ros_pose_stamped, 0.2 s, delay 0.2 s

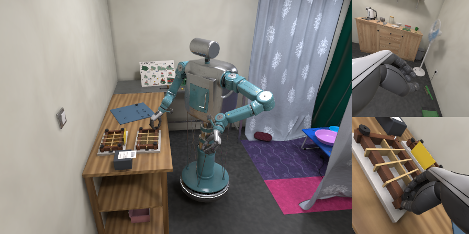R 404 -187 64, 0 1 -100, 96 -28 0, 17, tips 15 31 124, 24 63 125, 6 62 125. L 505 423 222, 78 -25 -57, -31 -95 0, 13, tips 15 -33 124, 21 -61 125, 4 -61 125. Base. Camera 1347 1162 1020, -57 -67 -47, -76 65 -1
right_pose: {position: {x: 0.4040, y: -0.1868, z: 0.0637}, orientation: {x: -0.799, y: -0.601, z: -0.004, w: 0.001}}
right_gripper: {position: 0.0172}
right_thumb: {thumb_x: 0.0152, thumb_y: 0.0306, thumb_z: 0.1240}
right_index: {index_x: 0.0238, index_y: 0.0633, index_z: 0.1249}
right_middle: {middle_x: 0.0060, middle_y: 0.0625, middle_z: 0.1253}
left_pose: {position: {x: 0.5054, y: 0.4225, z: 0.2218}, orientation: {x: 0.876, y: -0.137, z: 0.457, w: 0.074}}
left_gripper: {position: 0.0131}
left_thumb: {thumb_x: 0.0149, thumb_y: -0.0329, thumb_z: 0.1239}
left_index: {index_x: 0.0212, index_y: -0.0611, index_z: 0.1251}
left_middle: {middle_x: 0.0042, middle_y: -0.0610, middle_z: 0.1251}
base: {forward: 0.0000, left: 0.0000, turn_left: 0.000}

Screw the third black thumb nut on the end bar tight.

right_pose: {position: {x: 0.4035, y: -0.1856, z: 0.0638}, orientation: {x: -0.782, y: -0.624, z: 0.002, w: 0.000}}
right_gripper: {position: 0.0203}
right_thumb: {thumb_x: 0.0152, thumb_y: 0.0283, thumb_z: 0.1243}
right_index: {index_x: 0.0240, index_y: 0.0654, index_z: 0.1250}
right_middle: {middle_x: 0.0060, middle_y: 0.0636, middle_z: 0.1254}
left_pose: {position: {x: 0.5054, y: 0.4228, z: 0.2215}, orientation: {x: 0.876, y: -0.137, z: 0.457, w: 0.074}}
left_gripper: {position: 0.0129}
left_thumb: {thumb_x: 0.0150, thumb_y: -0.0327, thumb_z: 0.1240}
left_index: {index_x: 0.0212, index_y: -0.0608, index_z: 0.1251}
left_middle: {middle_x: 0.0042, middle_y: -0.0604, middle_z: 0.1252}
